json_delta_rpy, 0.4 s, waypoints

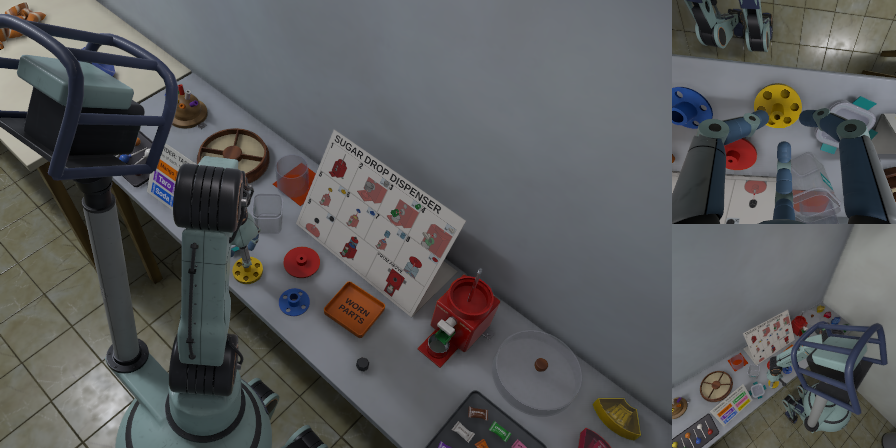R 234 231 71, 0 1 -100, 41 91 1, 41, tips 0 -29 147, 25 14 146, -25 15 147. Base. Camera -220 -511 1324, 44 41 -80, 69 -72 1

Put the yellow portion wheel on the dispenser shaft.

{"arm": {"position": {"x": -0.3, "y": -1.2, "z": -1.2}, "rotation": {"roll": -0.1, "pitch": -0.1, "yaw": -0.1}, "grip": 0.25, "thumb": {"thumb_x": 0.0, "thumb_y": 5.0, "thumb_z": 0.0}, "index": {"index_x": -4.0, "index_y": -2.0, "index_z": 0.0}, "middle": {"middle_x": 4.0, "middle_y": -3.0, "middle_z": 0.0}}, "base": {"forward": 0.1, "left": 0.0, "turn_left": 0.0}}
